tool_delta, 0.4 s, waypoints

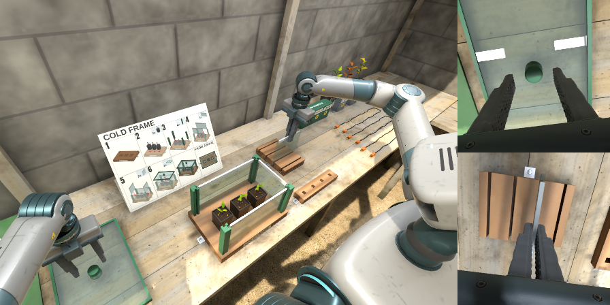R 315 619 810, 0 100 0, 60 -1 -80, 6. L -336 684 271, 0 100 0, 80 0 60, 58. Base. Camera 1612, 5 67 74, 100 -7 0

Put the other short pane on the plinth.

R484505399501500494495 L500500500 B500500500
